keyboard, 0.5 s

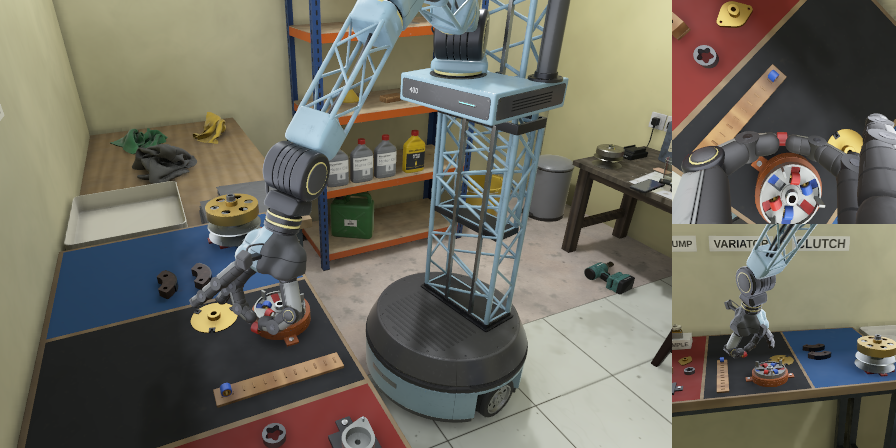R -153 544 650, -30 92 -25, -85 -14 51, 7, tips 0 -18 158, 30 111 168, 0 12 160, -30 101 174. Camera 616, -1 47 88, 100 2 0

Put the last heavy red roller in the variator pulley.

> d4 r1 w39 i6 q18 l6 x7
